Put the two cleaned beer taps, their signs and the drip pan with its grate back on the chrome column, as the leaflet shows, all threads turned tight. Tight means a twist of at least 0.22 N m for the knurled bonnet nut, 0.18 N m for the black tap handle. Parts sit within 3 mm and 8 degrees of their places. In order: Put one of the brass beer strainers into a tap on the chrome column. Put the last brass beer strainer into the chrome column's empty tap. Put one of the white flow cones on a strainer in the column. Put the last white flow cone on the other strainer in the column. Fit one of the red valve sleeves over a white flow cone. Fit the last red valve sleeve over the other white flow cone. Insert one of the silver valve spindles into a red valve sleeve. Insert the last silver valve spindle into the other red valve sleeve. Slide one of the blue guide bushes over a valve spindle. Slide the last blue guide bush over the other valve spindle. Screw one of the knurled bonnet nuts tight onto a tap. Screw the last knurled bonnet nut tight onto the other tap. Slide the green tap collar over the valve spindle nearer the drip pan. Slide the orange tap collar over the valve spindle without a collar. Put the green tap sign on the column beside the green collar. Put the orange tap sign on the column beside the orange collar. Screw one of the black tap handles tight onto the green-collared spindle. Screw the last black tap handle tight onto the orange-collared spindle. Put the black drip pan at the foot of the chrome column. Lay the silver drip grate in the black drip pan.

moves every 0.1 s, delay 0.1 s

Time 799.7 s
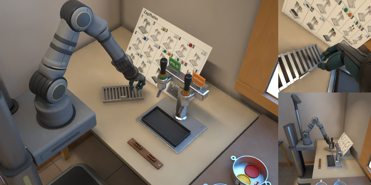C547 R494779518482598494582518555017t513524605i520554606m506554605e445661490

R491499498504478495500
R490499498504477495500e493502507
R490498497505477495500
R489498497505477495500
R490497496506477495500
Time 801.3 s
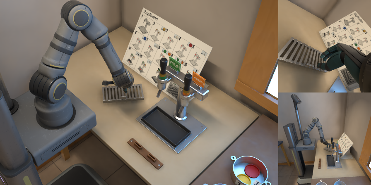C547 R485777516500600507523494597017t513524605i520554606m506554605e447663491

R492498494508478498500
R492500494509478498500
R493504495508479499500e516516506
R496513497506486500500
R498520498503492500500
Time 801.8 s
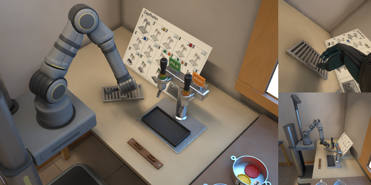C547 R482777514499598518491482598017t513524605i520554606m506554605e453668492

R499518499
hold
R500503500
hold
hold
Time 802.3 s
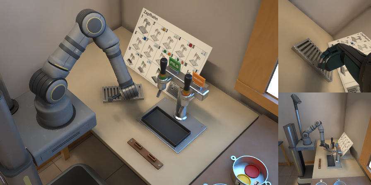C547 R481783513498598520487480597017t513524605i520554606m506554605e456673494

R501507500500501500500
R501515500500502500500
R500520499
R500518500
R500511500
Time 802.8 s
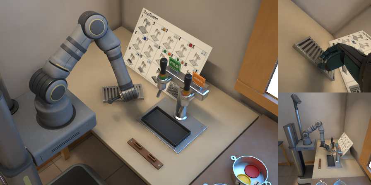C547 R481788513498598520488480597017t513524605i520554606m506554605e459677495

R500505500
hold
Rt500505500i500496500m500497500
Rt500507500i500494500m500495500
Rt500507500i500494500
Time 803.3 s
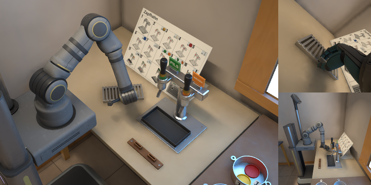C547 R481790514498598520489480597014t513526605i520552606m506553605e460678496

Rt500506500i500493500m500494500
Rt500501500i500493500m499494500
Rt500501499i500494499
Ri500496499m500494500
Rt500507498i499495498m500498499
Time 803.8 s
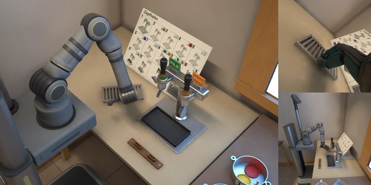C547 R481789514498598520489480597004t513529605i520545606m505546606e460678496

Rt501516495i498493497m500496497
Rt502523491i497490496m499494495
Rt502524490i497488495m499492495
R501500500t502522491
Rt502518493i497488495m499492496
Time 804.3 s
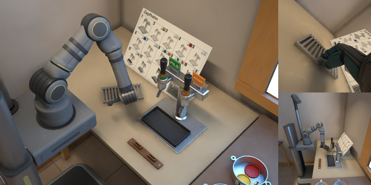C547 R481790513498598520489480597001t513532605i521545606m506546605e460678496

Rt502521492
Rt503522491i496488495m499491495
Rt503519492i497490496m499492496
Rt503516494i497491497m499493497
hold
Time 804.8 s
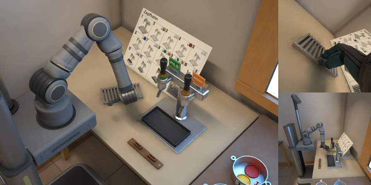C547 R481790513498598520489480597001t512532605i521544606m506546605e460678496

R500498500
R500489500i497490496
R501478499500501500500
R505467491500505500500
R511462482499510500500
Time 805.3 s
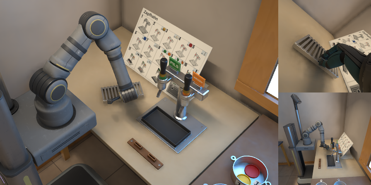C547 R482784513499598520490480598001t512532605i520545606m505546605e457673494

R516465472499515500500t503518493i498489495
R520470466498519501500t504520492i497488495m499491495
R522476461498521501500t504522491i497487495m499490495e492482480
R524478457498522501500m499490494e494485481
R526482455499522501500t504521491
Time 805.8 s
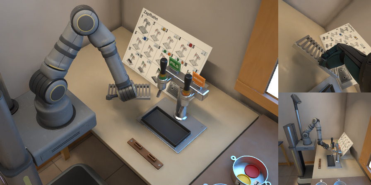C547 R490771498503599517516483597001t512531605i521543606m506546606e452663484

R528486452499522501500t505522491i496489495
R531493452498522501500
R533498452498522500500
R533504454497522500500
R533507455497522501500
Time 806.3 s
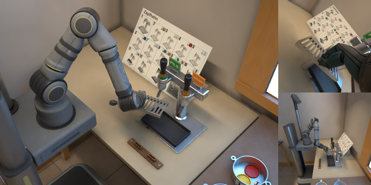C547 R502768478507599513547485587001t513532605i519545606m505546605e456662478

R532510458496521502500
R532511463496521502500e519517499
R530512475497517502500
R527511488498512501500
R519508498499507501500
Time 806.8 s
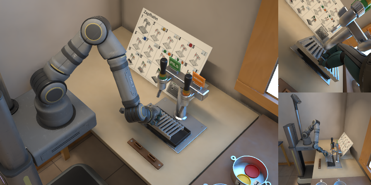C547 R515773463506600507570491571001t513532605i519546606m505546605e464669478

hold
hold
Rt502521491i498486494
hold
R500500500500499499500
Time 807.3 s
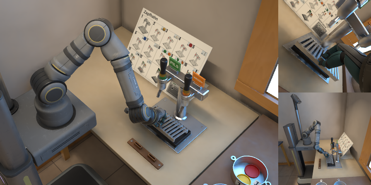C547 R518774463506600506572492569001t512532605i521544606m506547605e465670478

R502506501501497501500
R504513503502495502500
R508516506502495502500
R510515509
R511512510t505521491
